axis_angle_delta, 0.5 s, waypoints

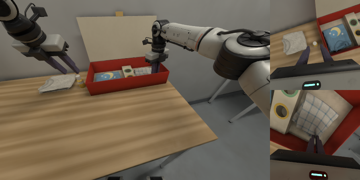R 614 -122 839, -3 -4 -100, 59 -81 1, 8. L 526 305 946, 43 3 -90, 7 -100 0, 47. Base. Head 0 43. Camera 152 0 1169, 73 0 -68, 0 -100 0

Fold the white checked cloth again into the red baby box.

right position: -0.2 0.2 2.1; rotation: 0.38 0.23 -0.89 1.6; gripper: 1.8
left position: 0.1 0.0 0.0
